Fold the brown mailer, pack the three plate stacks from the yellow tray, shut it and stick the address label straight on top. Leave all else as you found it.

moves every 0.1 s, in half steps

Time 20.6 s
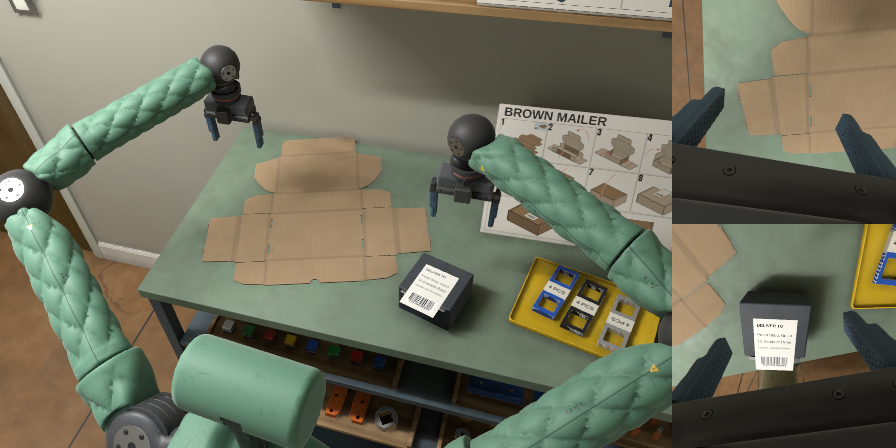C547 R547738476500600500595500469110e619702374 L418736548500600500595500469110e322703469

R501498498 L499496497
B495503500
B484509500
B471515500
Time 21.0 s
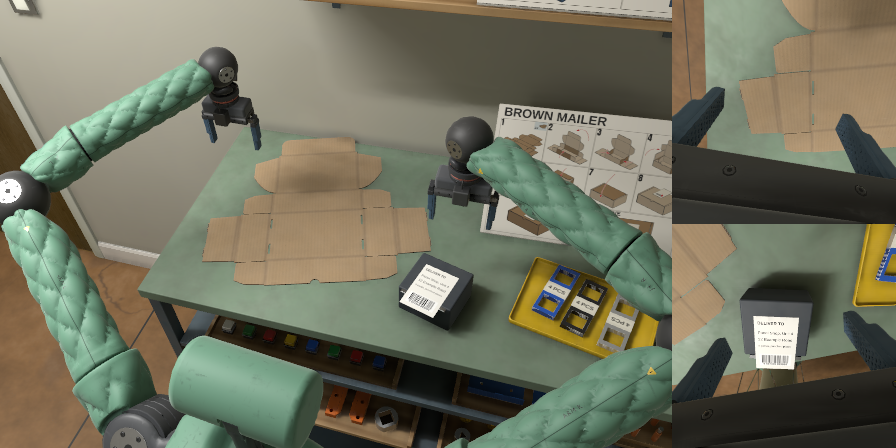C547 R546739475500600499595500469110e617702372 L417737547499600499595500469110e319702466

L492492489 B463519500
B465519500
B475513500
hold
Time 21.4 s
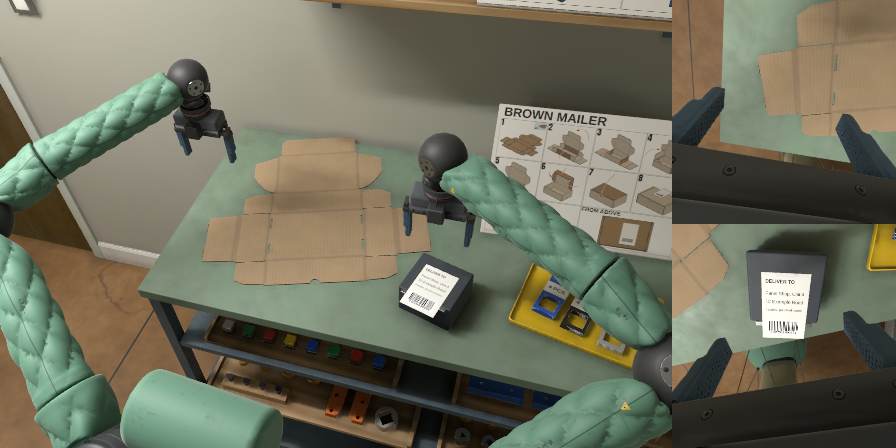C547 R532736462501600500595499469110e606702361 L403735534501600500595500469110e309702456

hold
hold
hold
hold
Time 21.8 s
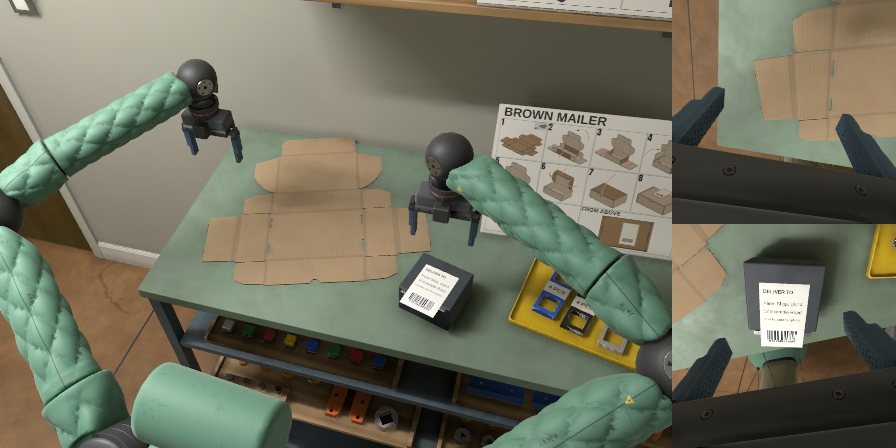C547 R535739464500600499595500469110e606702361 L406737536499600499595500469110e309703456

hold
hold
hold
R504502502
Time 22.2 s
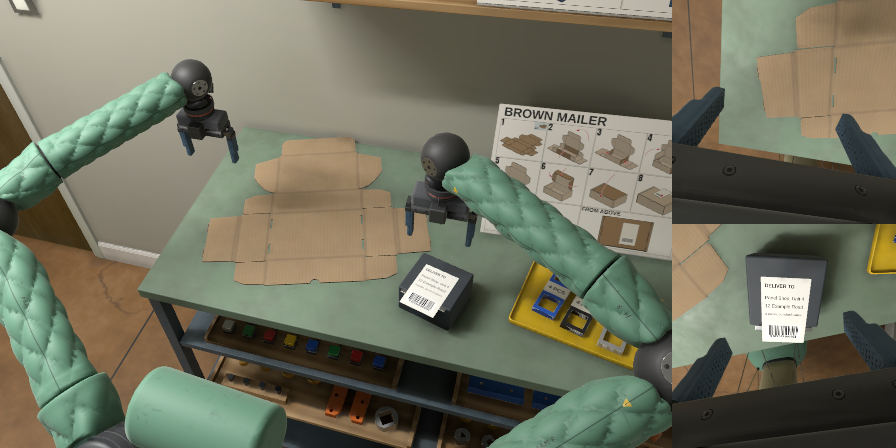C547 R534738464500600500595500469110e606702361 L405736535500600500595500469110e309703456

hold
R500496496
R498496495
R495498497501502503500
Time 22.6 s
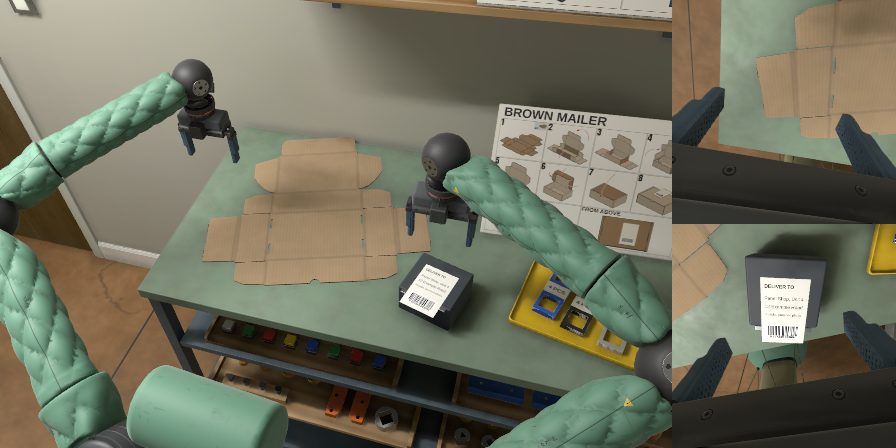C547 R534738463500600500595500469110e606702361 L405736535500600500595500469110e309702455

R487500500502504505500
R479502503500504509500
R469502505501506512500e491498518 L501498498
R460502505502508514500e492496516
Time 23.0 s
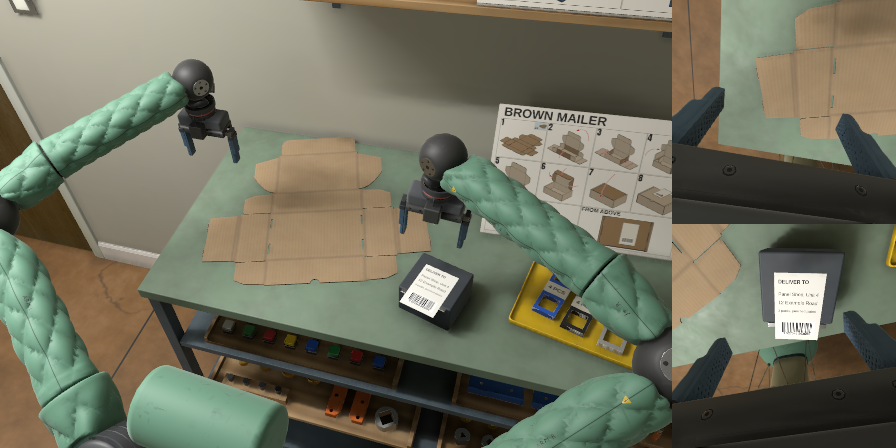C547 R529739465493600501594506465110e606702362 L405736536500600500595500469110e309703456

R452500504503512517500e494500517
R443500504502514523500e494504522
R435498507500516527500e491502523
R428496508500518529500e491500524
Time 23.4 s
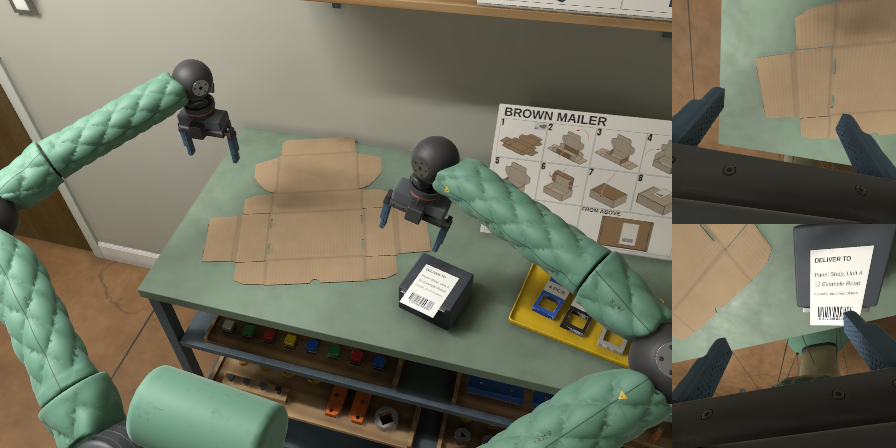C547 R516739466478597503587521456110e605701364 L405736535500600500595500469110e309703456

R421494507498522532500e490502526
R414490508494524535500e490502526
R410484508493528539500e489502528
R406478506490530540500e489502528
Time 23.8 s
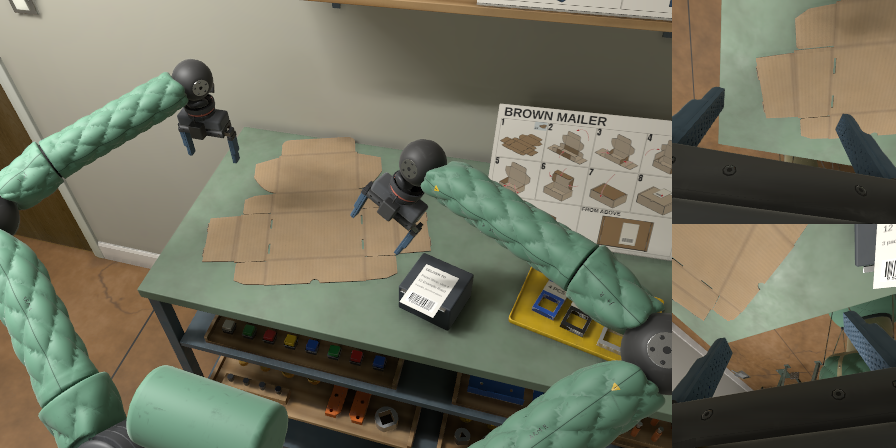C547 R501738468458591505573537443110e603700367 L405736535500600500595500469110e309703456

R402474506488532543500e491504529
R401468508483534545500e490504531
R401462513479538550500e487504532
R403456513473540551500e487506532
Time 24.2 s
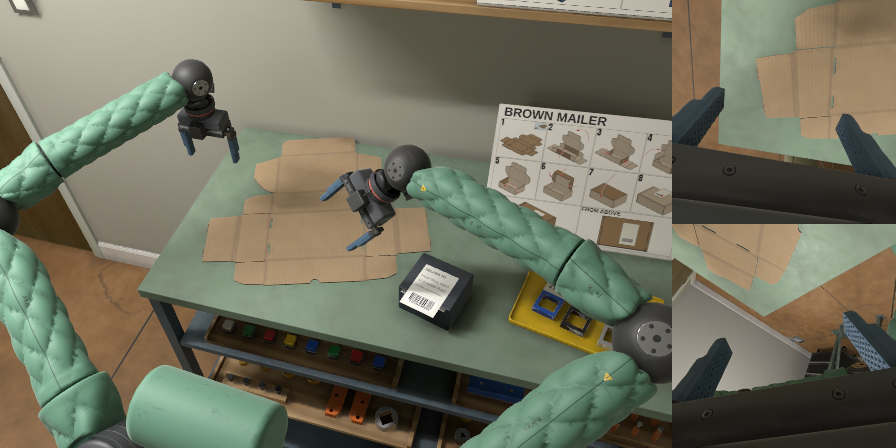C547 R481732471434575509543547423110e601699371 L405736535500600500595500469110e309703456

R407452518469542552500e488508534
R413448520463542553500e487506536
R422446525461544554500e488508534
R428446530455546556500e485508535
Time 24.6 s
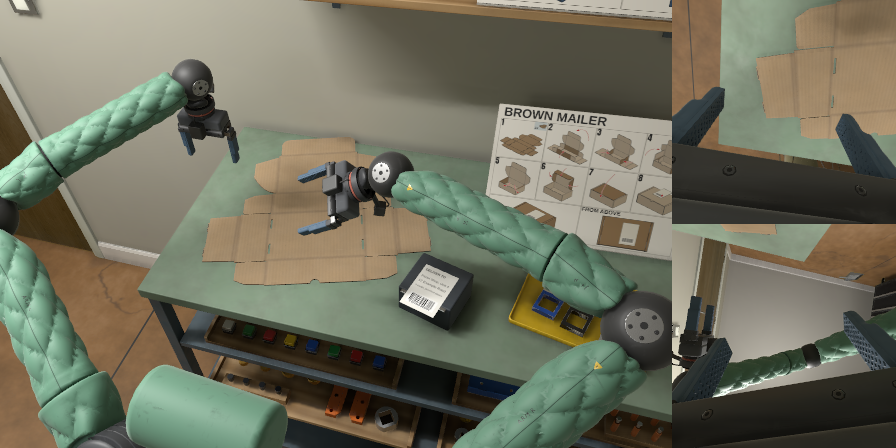C547 R460721477413546518496530405110e598699376 L405736535500600500595500469110e309702456

R434446535451548556500
R444448542446548558500
R457454548444548557500
R470462554441548558500
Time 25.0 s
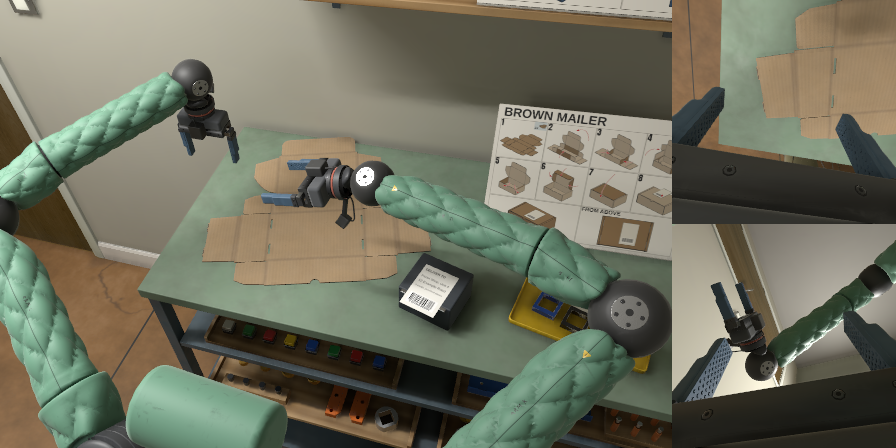C547 R449712487409520537460483410110e594698382 L405736535500600500595500469110e309703456

R483468558438550561500
R497476563433550561500
R507488568431552560500
R516504568431554560500
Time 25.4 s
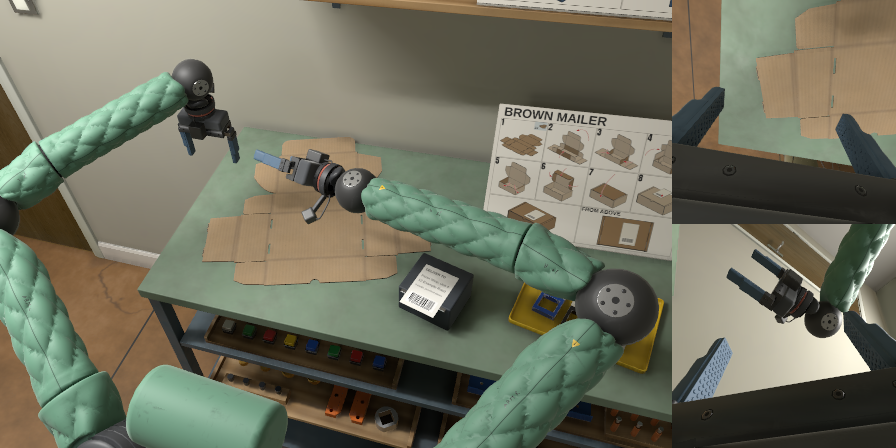C547 R449708501422507562453428449110e591698387 L405736535500600500595500469110e309702456

R527518564432554558500e484516539
R541526562430554558500e485518535
R551530555434552555500
R555536548435554553500
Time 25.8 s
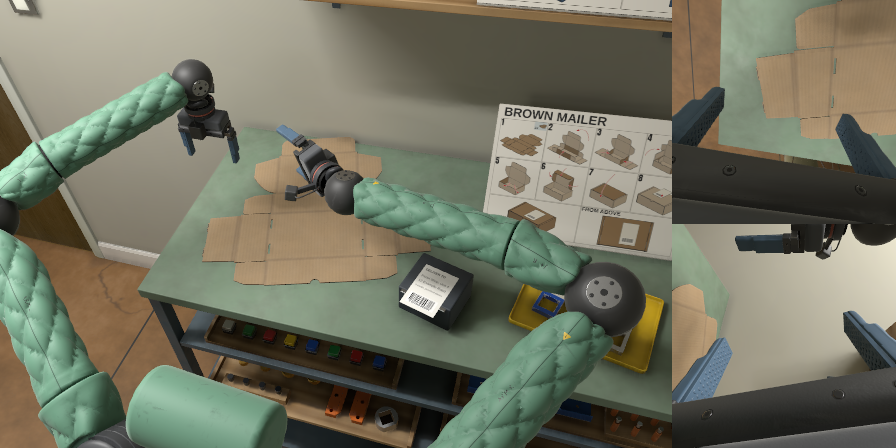C547 R457715514446515583481402506110e589700392 L405736536500600500595500469110e309703456

R553546537436554551500
R549554523438552546500e486510529
R547562509438550541500e487512527
R542566496439548540500
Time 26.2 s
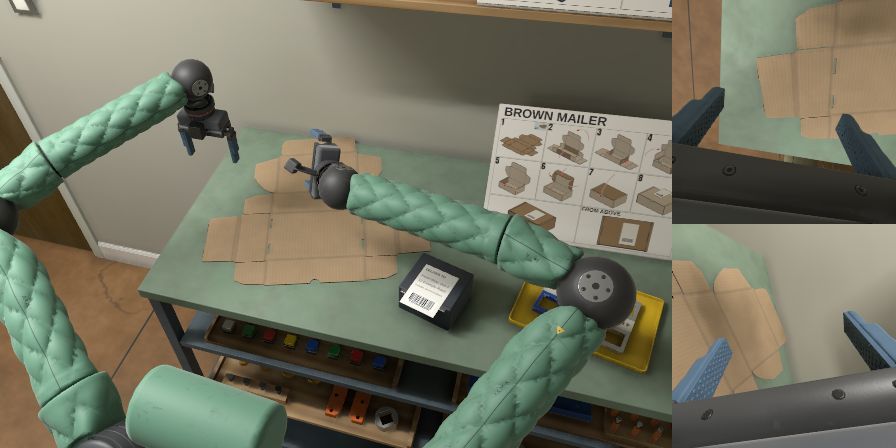C547 R467727518469540586523415548110e587701396 L405736536500600500595500469110e309702455

R536568484441548536500
R533570473441548531500
R527566462441546525500
R522560453443544522500
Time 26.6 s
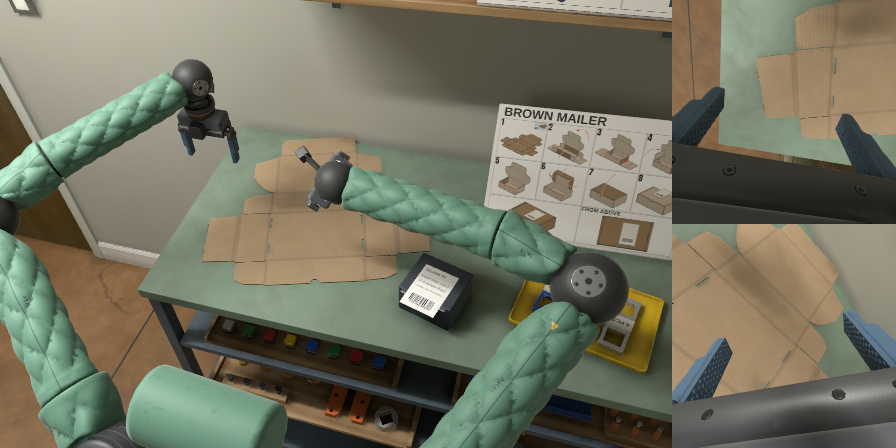C547 R473742512484568571558448563110e584701398 L405736535500600500595500469110e309703455

R516552448448542517500e487512527
R515548441448540515500e489518528
R512542437452536513500
R510534436455532507500
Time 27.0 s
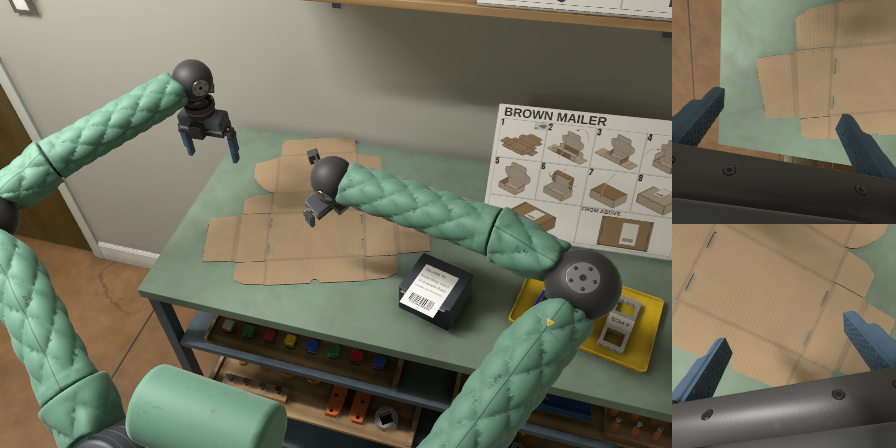C547 R476751502491586550577474558110e583702401 L405736536500600500595500469110e309702456

R508524437456528503500
R509516440460524501500e489514523
R509512444462520500500e493520523
R508508446465516499500e491518523
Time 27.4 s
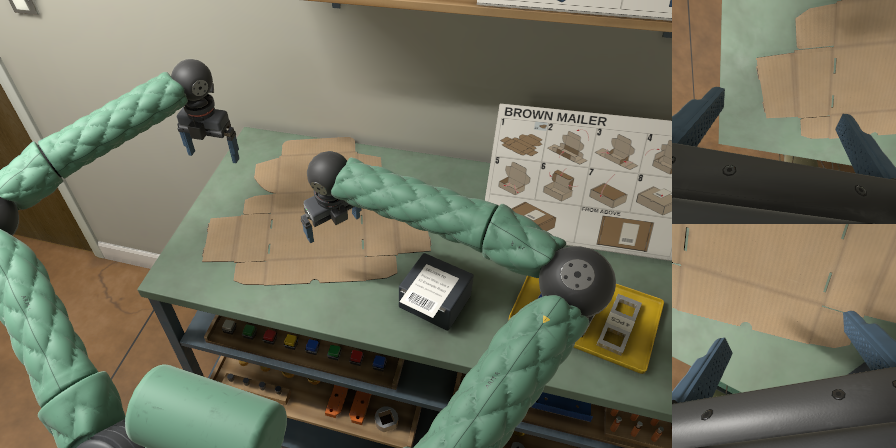C547 R477756489497598521588493547110e582703403 L405736535500600500595500469110e309702455

R507502452468512498500e491512520
R506498454472510498500e491512518
R506496461477510498500e492512516
R504496464479508497500
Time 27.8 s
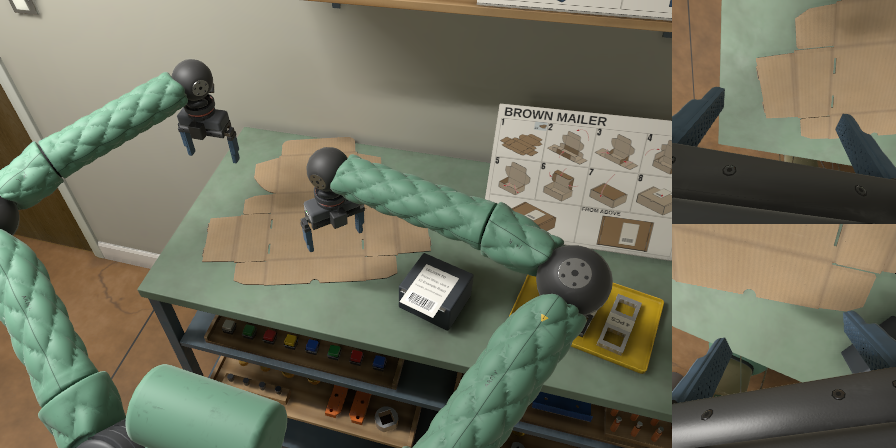C547 R478756481499600504591499542110e581704405 L405736535500600500595500469110e309702456

R503494470483506499500
R503494479487504498500
R503496484492502498500
hold
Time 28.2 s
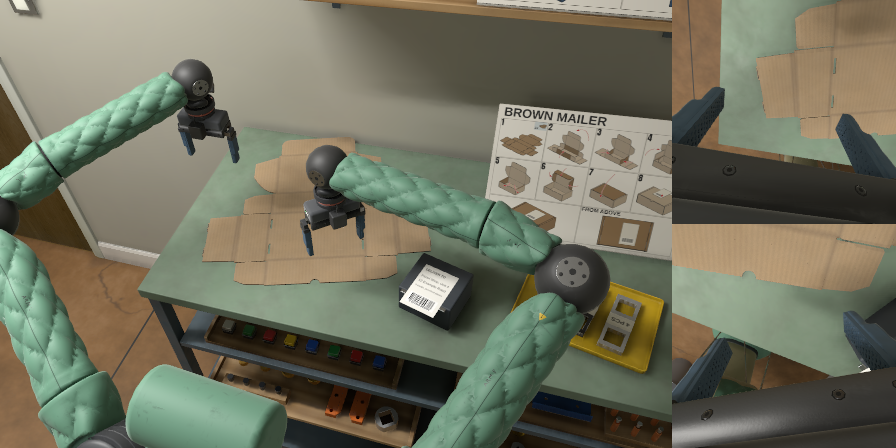C547 R478755477500600494592502539110e580704405 L405736535500600500595500469110e309702456

R501496494497500501500
hold
hold
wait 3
R501496494
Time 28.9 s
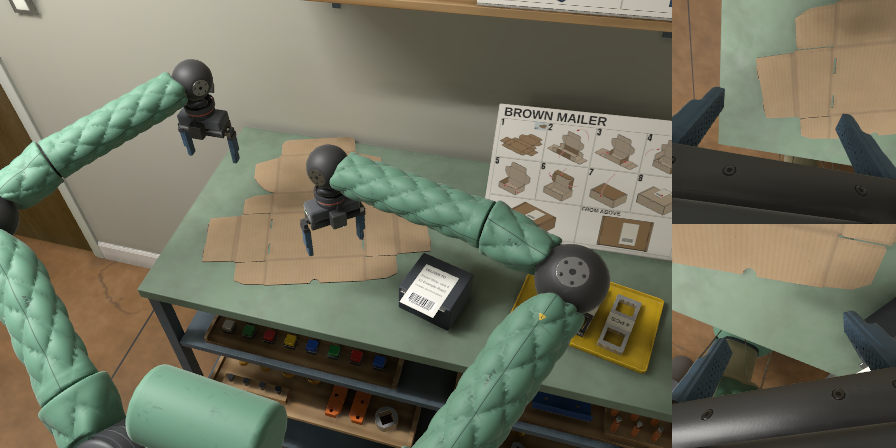C547 R478755477500600493592503539110e580704405 L405736535500600500595500469110e309702456

hold
hold
hold
R494518495500500500475 L515508496501508498495
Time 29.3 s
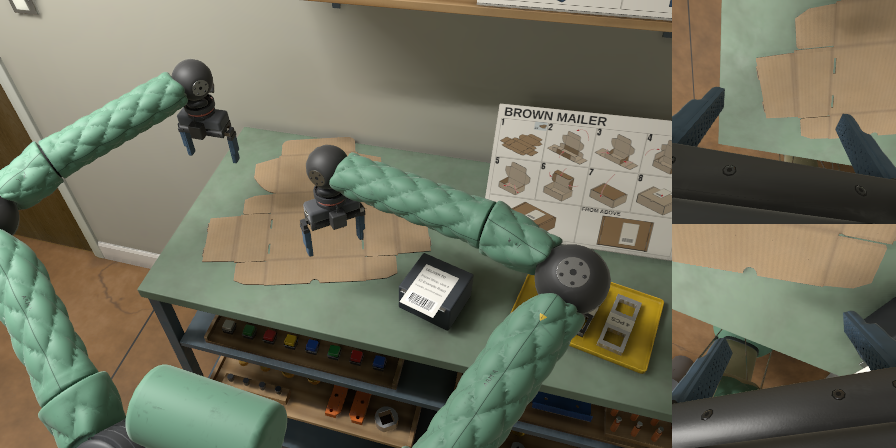C547 R478755476500600493592503539110e580704405 L405736535500600500595500469110e309702456

R484540492501500498460 L533520496504518495487
R479554492501500498460 L549534495506528492500
R477558493500500500460 L558538494507534490481
R477558493500500500460 L561542494507536490500e520522527
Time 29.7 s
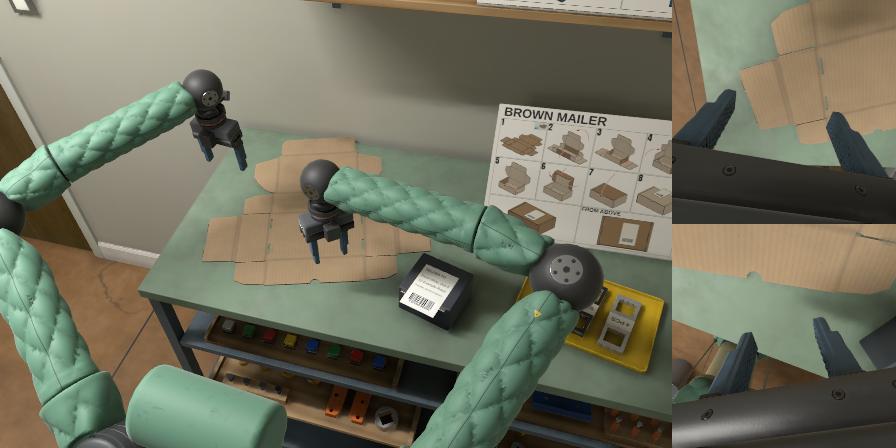C547 R474765475501600493592502539046e579708409 L413743535505600503588497453090e310706459

R476560491500500500460 L564542491510538489492e522520528
R477556489502500501474 L564544491510538489500e520524527
R480548491 L562542492507538490492
R487528494 L562542492507538490500
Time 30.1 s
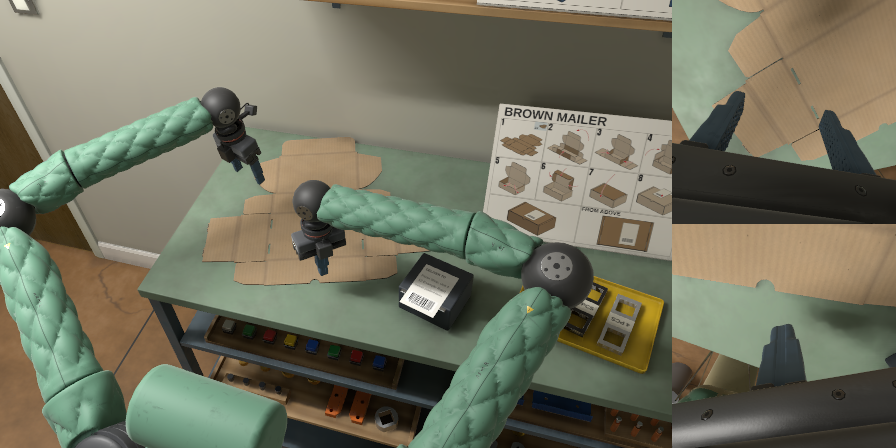C547 R469777474501600493592502539000e577712413 L426753534513599506572495431074e313710463

R496508498 L563542493508536488492
L562542492508536488500e526528530
L562542490507538490492
L562542490509536491500
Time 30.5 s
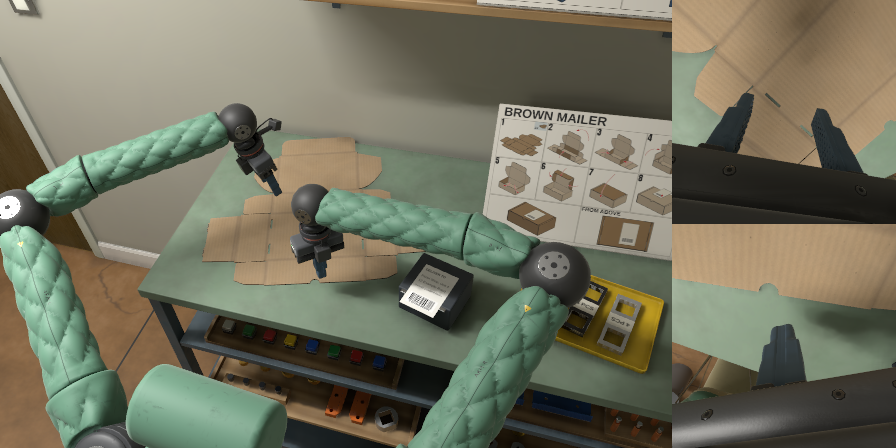C547 R469779474500600493592502539000e577713414 L439762532522597506550494414058e316715468

R502498496 L564544491510536489493
L563544493508538488500
L560542491507536490492e535534532
L560540491507536490500e536532531
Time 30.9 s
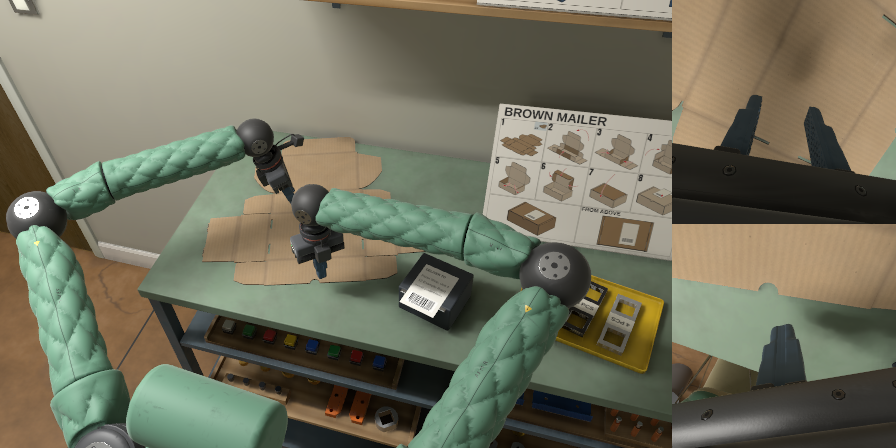C547 R469779474500600493592502539000e577713414 L451772531530595504526496403043e321722473

L561540489507536490495
L551534491507530490500
L542526491506524492500
L523512493504514495500
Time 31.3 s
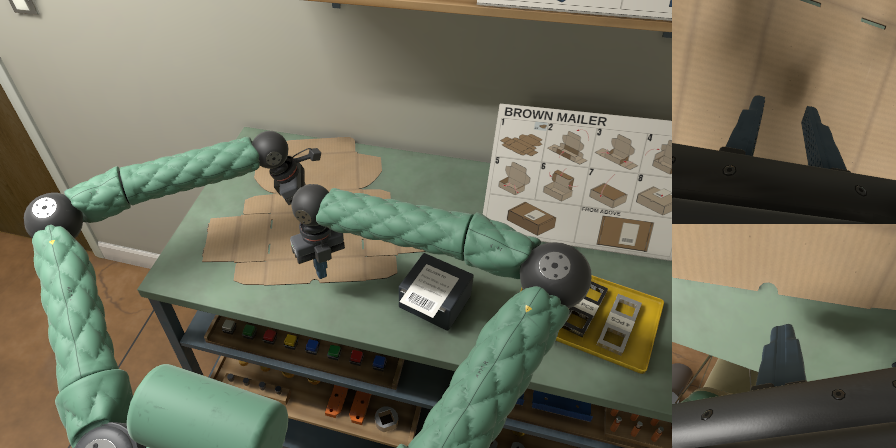C547 R469779474500600493592502539000e577713414 L462779530537593501504500400038e326728477

hold
hold
hold
L501496498
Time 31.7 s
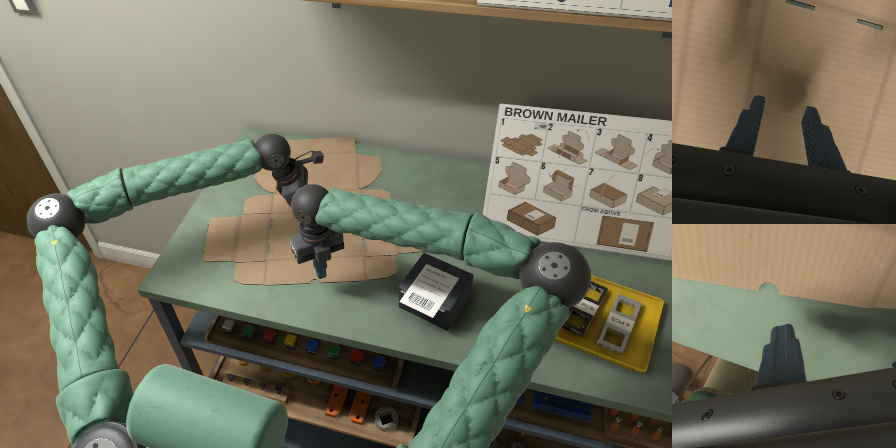C547 R469779474500600493592502539000e577713414 L463780529538593501501500400038e326728478

hold
R503498499 L502496496
L502494496
hold
hold
